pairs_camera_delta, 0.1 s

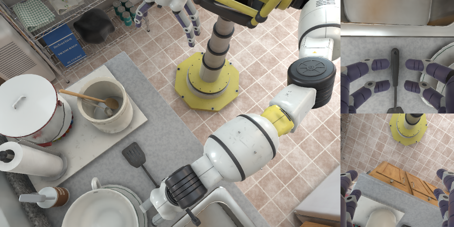R -11 -346 933, 0 32 95, 92 38 -13, 202, tips 29 -117 235, 29 116 235, -29 116 235, -29 -116 235. L -13 333 899, -16 43 89, -77 50 -39, 34, tips 29 30 210, 29 -30 211, -29 -29 211, -29 30 211. Camera 999, 0 -32 -95

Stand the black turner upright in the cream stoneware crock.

R: position x=+0 y=+0 z=+0 rotation rx=+0.0 ry=+0.0 rz=+0.0 | L: position x=-1 y=+2 z=+5 rotation rx=-0.3 ry=+0.0 rz=-0.1 index index_x=+0 index_y=+0 index_z=+0 middle middle_x=+0 middle_y=+0 middle_z=+0 ring ring_x=+0 ring_y=+0 ring_z=+0
